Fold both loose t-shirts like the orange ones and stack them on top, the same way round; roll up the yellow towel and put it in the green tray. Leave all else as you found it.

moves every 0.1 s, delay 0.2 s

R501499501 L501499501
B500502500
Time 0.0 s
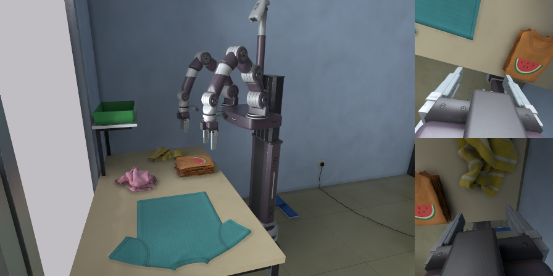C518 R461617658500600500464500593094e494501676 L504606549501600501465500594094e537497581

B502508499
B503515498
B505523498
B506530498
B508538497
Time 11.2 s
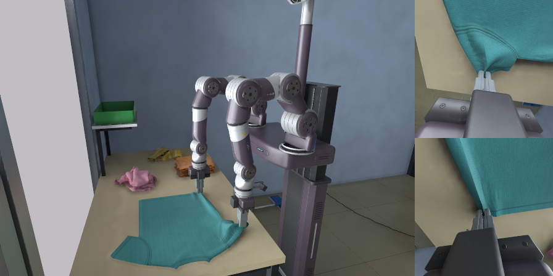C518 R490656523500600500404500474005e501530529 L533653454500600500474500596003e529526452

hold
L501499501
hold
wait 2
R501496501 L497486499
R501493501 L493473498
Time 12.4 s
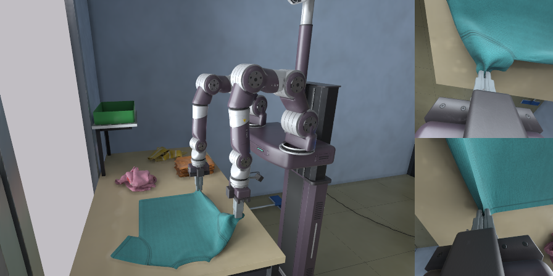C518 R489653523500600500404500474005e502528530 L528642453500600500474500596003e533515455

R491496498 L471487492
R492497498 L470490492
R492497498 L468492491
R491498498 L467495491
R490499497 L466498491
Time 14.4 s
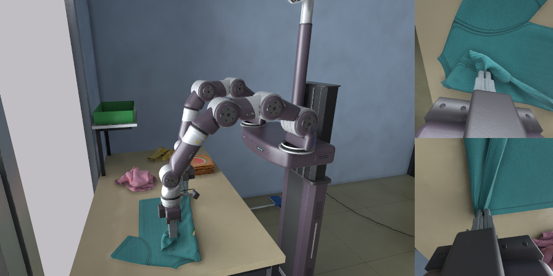C518 R472657518500600500404500474005e496535531 L469653437501600501474500597003e513544452

hold
L502499500
R502498501 L507493501500500497500
R503496502 L513487504501500494500
R504495502 L516484505502500493500
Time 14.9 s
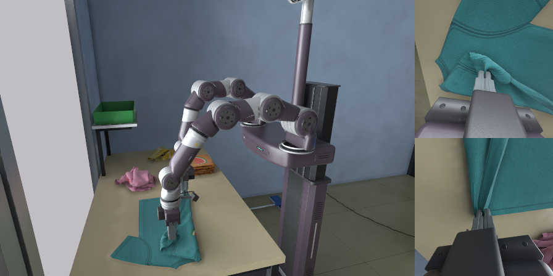C518 R472657518500600500404500474005e496535531 L469654437500600500474500597003e513545452

R504496502 L517485505502500492500
R504497502 L517489505502500492500
R504498501 L517492505502500492500
R504498501 L518495505503500491500
R504499502 L518497505503501490500
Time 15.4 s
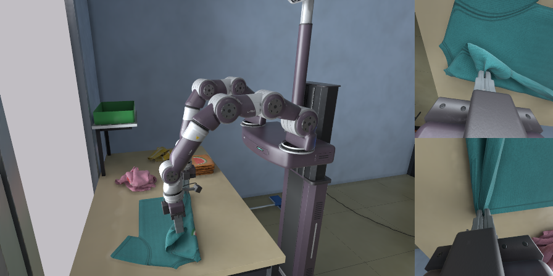C518 R473655518500600500404500474005e497533531 L478647439514599504474500596003e514539453

R504499502 L518499505503501490500
R504499502 L518499506502500490500
R503499501 L514498504502500492500
R503499501 L512499504502500494500
R503499501 L510500503
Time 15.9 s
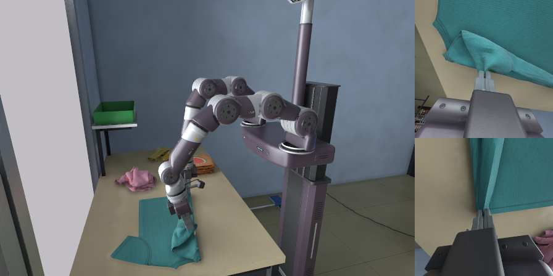C518 R475655519500600500404500474005e498532531 L486646441529595508474500597003e514541452

L505499502500500499500
R502499501 L502499501
hold
hold
hold
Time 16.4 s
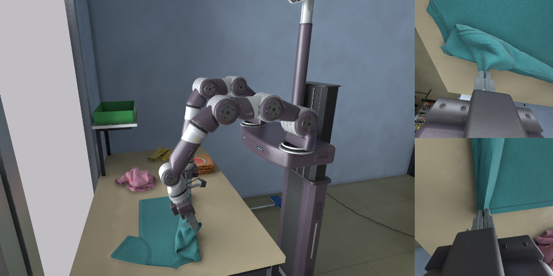C518 R476655519500600500404500474005e498532531 L489646442535593509474500597003e513541452

L501499501
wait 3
R503497501 L509493503499500503500
R506495502 L517487505498500506500
R507494503 L521485506498500507500
R508495503 L522487506498500507500
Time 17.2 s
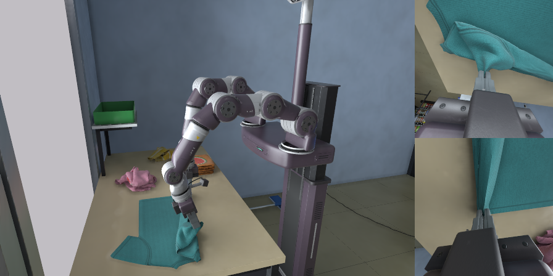C518 R477654519500600500404500474005e498532531 L492645443532595508474500597003e514538452

R508496502 L522490506498500507500
R507497502 L522493507498500506500
R507498503 L522495507498500506500
R508499503 L523496507498500506500
R509499503 L526499507498500506500
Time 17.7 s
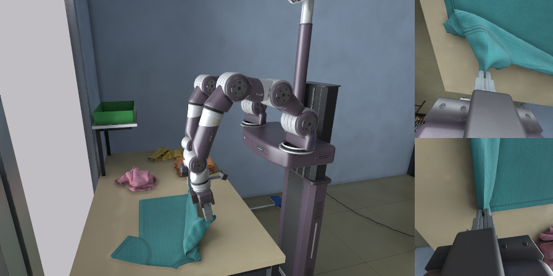C518 R480652520500600500404500474005e500529531 L503640446519598505474500597003e521522454

R509500503 L527502508499500505500
R509502503 L528505508499500504500
R510503503 L529507508499500504500
R510504503 L528508508499500504500
R509504503 L526508508499500504500
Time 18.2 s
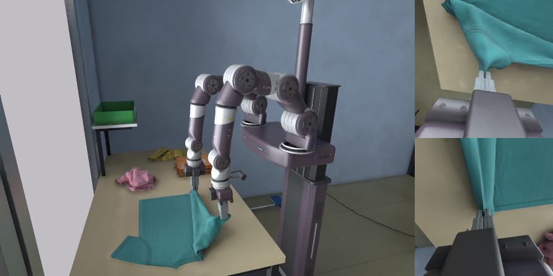C518 R485653521500600500404500474005e501528531 L517641450508600502474500596003e527516454

R509503504 L524508508499500504500
R508503504 L523509508498500504500
R508503504 L522509507
R508503503500499500500 L521509507499499501500
R507502503500498500500 L520509507500498500500
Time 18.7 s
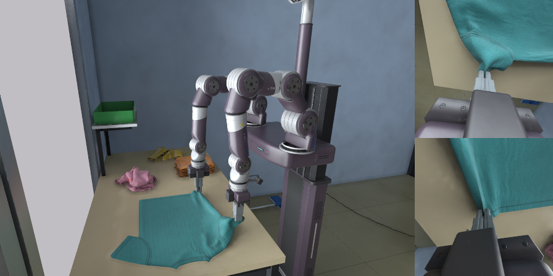C518 R490655523500600500404500474005e502530530 L532647454501600500474500596003e529520453

R508502504500498500500 L518508506500498500500
R507502503500498500500 L517508506500498500500
R507502503500498500500 L517509506500498500500
R506502503 L514508505
R505501503500499500500 L511507504500499500500
